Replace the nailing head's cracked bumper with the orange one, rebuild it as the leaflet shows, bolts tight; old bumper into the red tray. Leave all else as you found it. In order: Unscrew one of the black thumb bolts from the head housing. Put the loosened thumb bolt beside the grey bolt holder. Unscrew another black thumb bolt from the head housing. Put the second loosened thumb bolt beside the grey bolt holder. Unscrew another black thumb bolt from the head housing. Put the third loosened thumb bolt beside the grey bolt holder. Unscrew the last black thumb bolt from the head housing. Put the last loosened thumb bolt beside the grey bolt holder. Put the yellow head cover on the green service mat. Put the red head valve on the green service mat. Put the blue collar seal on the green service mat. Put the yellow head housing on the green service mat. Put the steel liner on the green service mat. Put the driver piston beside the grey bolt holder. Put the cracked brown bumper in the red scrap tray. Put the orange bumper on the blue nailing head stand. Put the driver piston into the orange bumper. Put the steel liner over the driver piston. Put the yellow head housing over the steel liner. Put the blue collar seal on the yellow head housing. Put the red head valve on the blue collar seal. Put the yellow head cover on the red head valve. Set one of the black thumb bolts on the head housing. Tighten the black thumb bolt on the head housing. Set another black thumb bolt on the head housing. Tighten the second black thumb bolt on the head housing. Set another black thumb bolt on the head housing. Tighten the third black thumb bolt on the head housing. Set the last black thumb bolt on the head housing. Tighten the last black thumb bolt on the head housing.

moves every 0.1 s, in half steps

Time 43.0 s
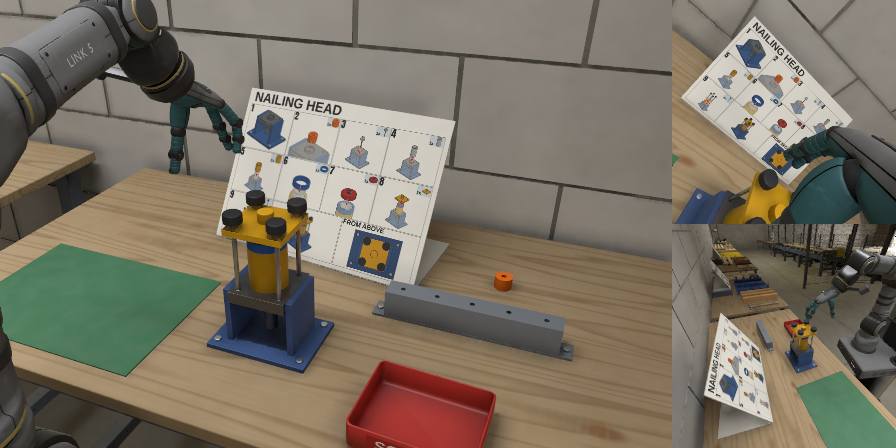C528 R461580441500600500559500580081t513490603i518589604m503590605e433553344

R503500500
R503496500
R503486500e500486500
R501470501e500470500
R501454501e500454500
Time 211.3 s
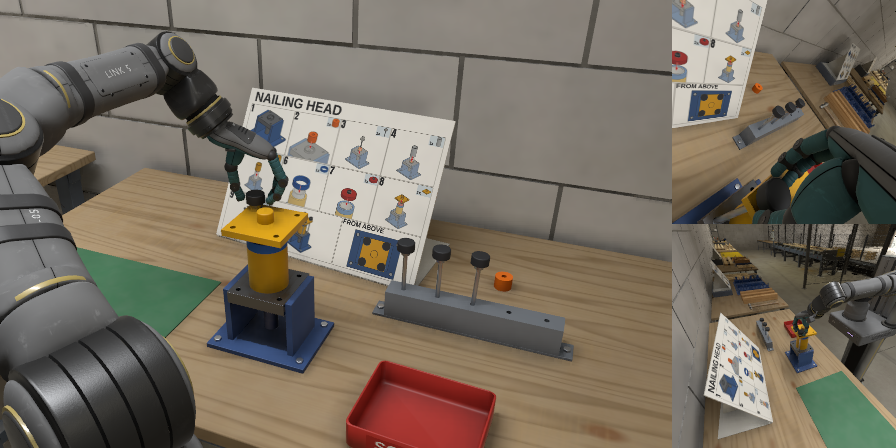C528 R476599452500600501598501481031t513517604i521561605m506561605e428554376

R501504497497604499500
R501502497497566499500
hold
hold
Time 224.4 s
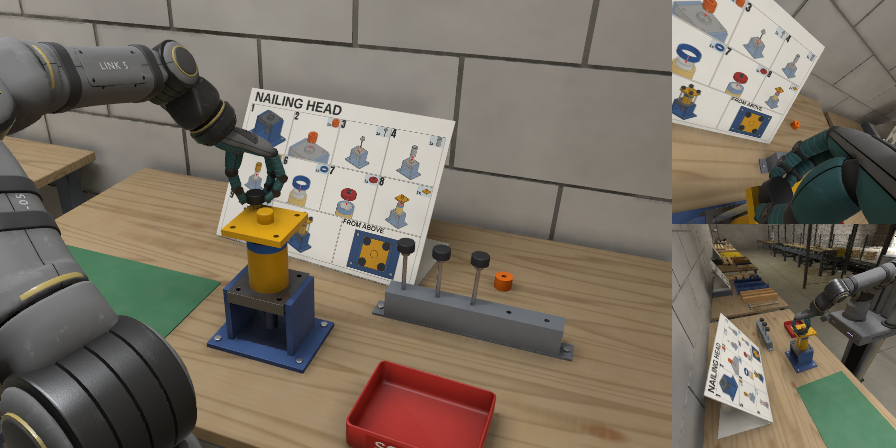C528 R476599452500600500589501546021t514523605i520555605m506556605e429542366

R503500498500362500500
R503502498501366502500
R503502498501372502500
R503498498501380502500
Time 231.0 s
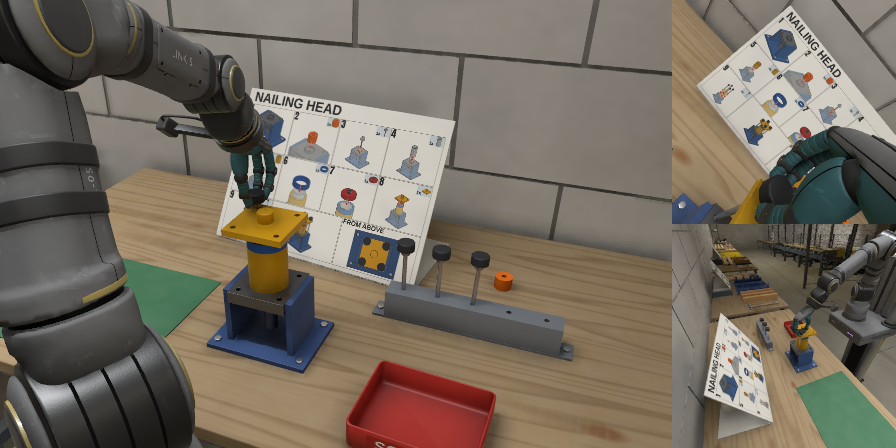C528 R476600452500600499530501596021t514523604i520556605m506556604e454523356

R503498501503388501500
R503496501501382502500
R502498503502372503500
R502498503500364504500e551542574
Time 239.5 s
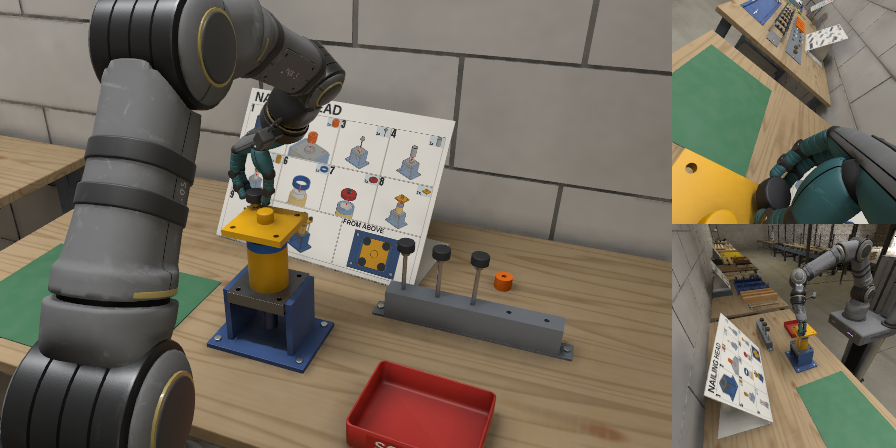C528 R476599452501600499432501573028t512519604i520558605m505559605e473527365

R503498498502632499500
R502498499502620499500i500501500m500501500
R501498502502610499500
R499498503502606499500i500501500e420502489
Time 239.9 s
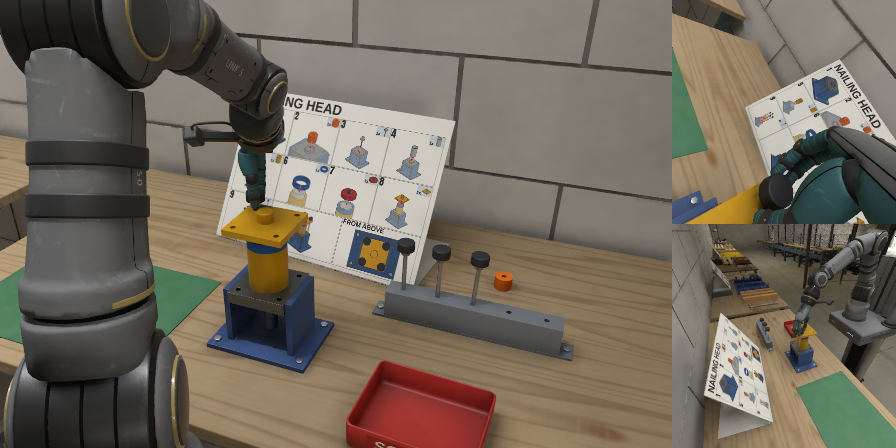C528 R476599452500600498500502600030t513518604i520560605m505561605e464522356

R499498503502604499500
R501498502501610497500
R502494503502626496500
R503492505501638494500
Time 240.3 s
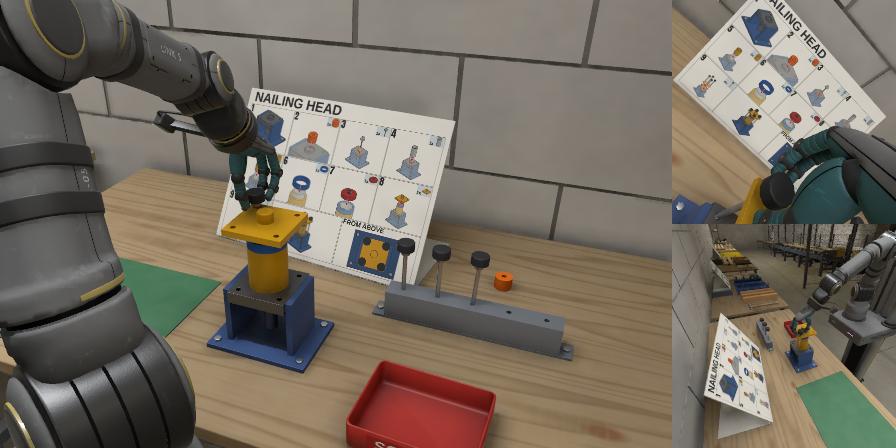C528 R476600452498600498561502579030t513518604i520560605m505561605e447526358

R502492503501646494500
R501494502500648496500
R500498500501648497500
R498502501499638498500
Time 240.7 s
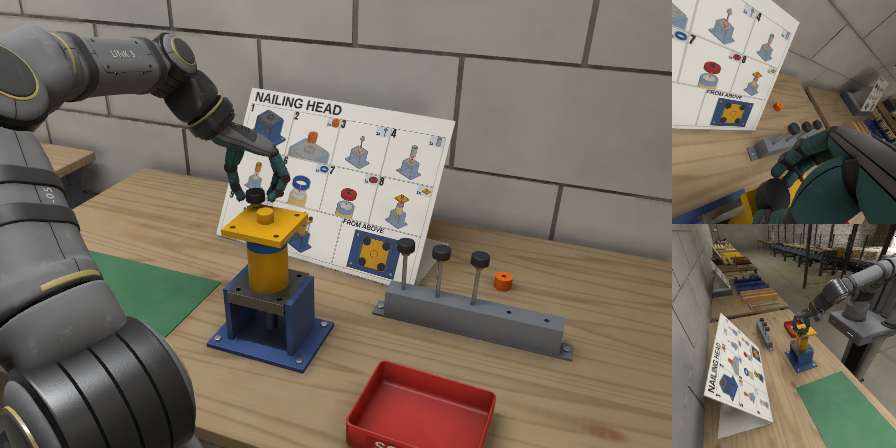C528 R476598452499600501600501504030t513518604i520561605m505561605e434543372

R500502500497620499500
R501502497497590499500
R501502494497552499500
hold
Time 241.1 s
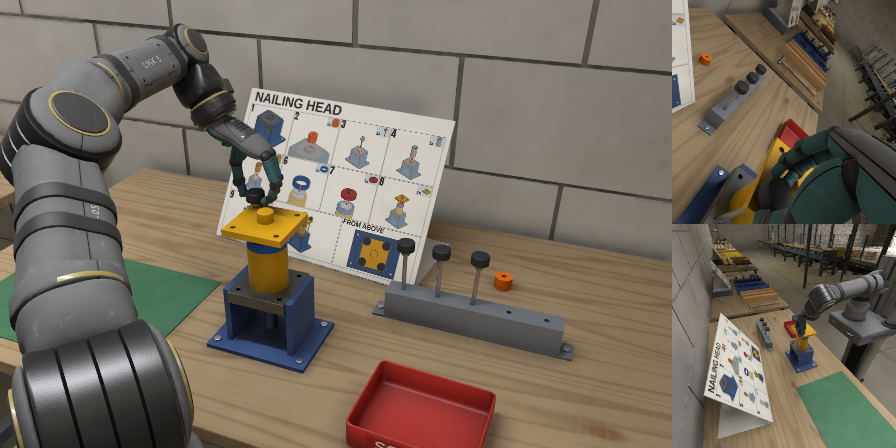C528 R476599453500600501587500450030t513518604i520561605m505561605e442556385

R501500497
hold
hold
hold
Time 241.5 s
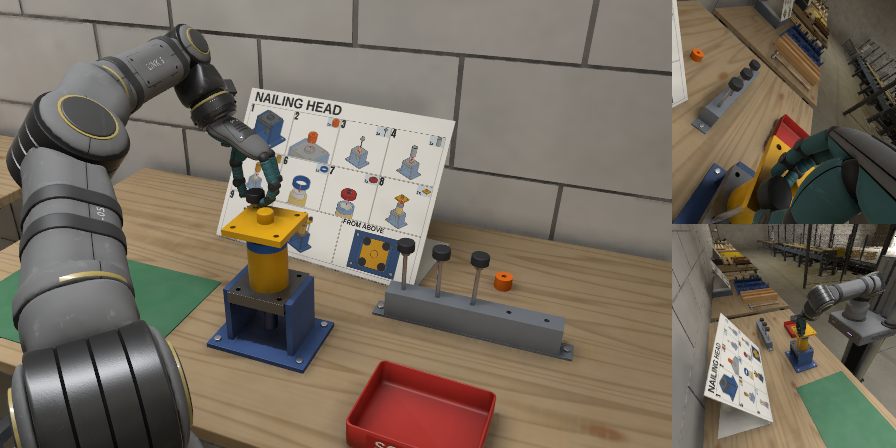C528 R476599452500600500584500446030t513518604i520561605m505561605e443556386

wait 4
Rt500505500i500496500m500495500
R503498501500498500500
R503498501500492500500i500496500m500495500
R503498498500484500500t500499500i500496500m500495500
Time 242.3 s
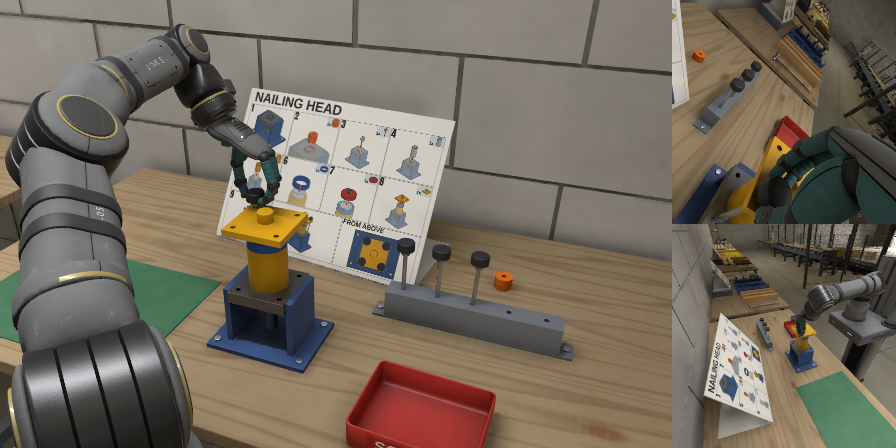C528 R476599452500600500585500448024t513521605i520557605m505557605e443556386

R502498499500462500500i500495500m500500499
R502498499500438500500t500502500i499500500m500499500e448458450
R500498500500406500500t500510498i499498499m500497499
R502498499500382500500t501517496i499494498m500492498
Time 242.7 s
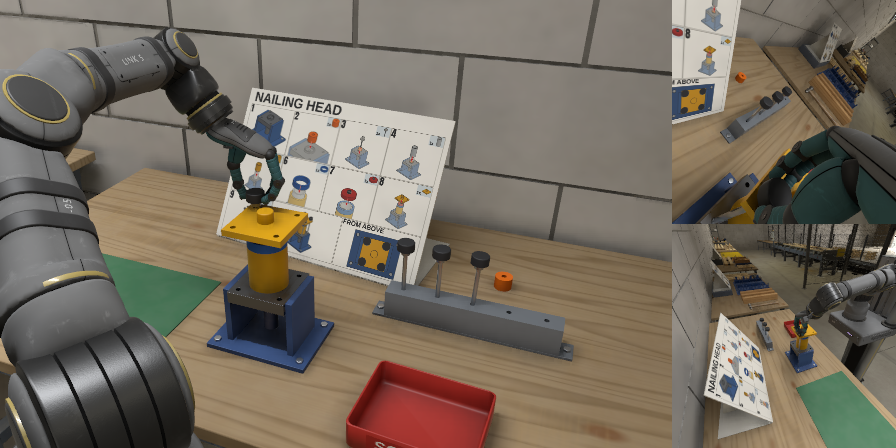C528 R476599452500600500597500476023t513521605i520556605m505556605e436550379

R502498499500366500500t501519494i499491497m500490496
R503498498500360500500
R503500498500360500500t500519494i499491498m499490496
R503502498500360500500i499492498
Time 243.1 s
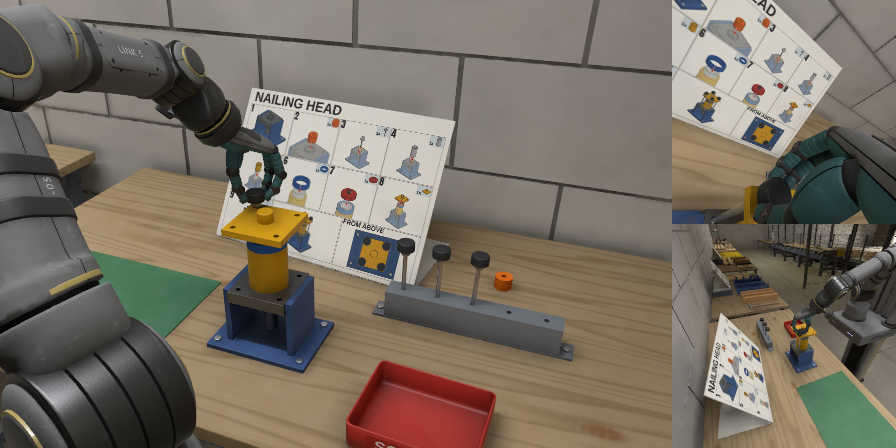C528 R476599452499600499578501562020t514522604i520554605m505555605e438533362

R501502497500368500500
R503500498501378502500
R503500498501386502500
R503498498503390501500
